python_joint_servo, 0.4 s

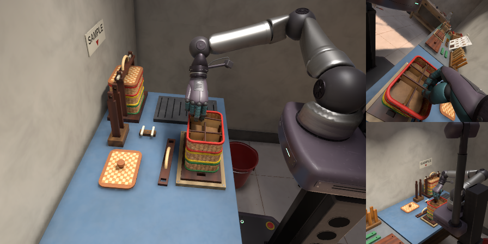R joints 85 82 78 103 -46 73 -89, 391 -138 187, -1 0 -100, -10 100 0, 0, tips 15 41 124, 21 56 125, 3 55 123, -10 40 66, -21 39 59. Torso joints 813. Base. Camera 398 548 717, 6 -77 -63, -99 -13 6
arm.servo_j([1.477, 1.433, 1.358, 1.790, -0.812, 1.278, -1.558])
arm.gripper.move(0.000)
arm.move_thumb(0.015, 0.041, 0.124)
arm.move_index(0.021, 0.056, 0.125)
arm.move_middle(0.003, 0.055, 0.123)
arm.move_ring(-0.010, 0.040, 0.066)
arm.move_little(-0.021, 0.039, 0.059)
torso.move(0.813)
base.move(0.000, 0.000, 0.000)

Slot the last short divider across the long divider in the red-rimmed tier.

arm.servo_j([1.469, 1.468, 1.318, 1.784, -0.848, 1.248, -1.574])
arm.move_thumb(0.016, 0.052, 0.120)
arm.move_index(0.021, 0.051, 0.123)
arm.move_middle(0.004, 0.051, 0.121)
arm.move_little(-0.021, 0.039, 0.060)
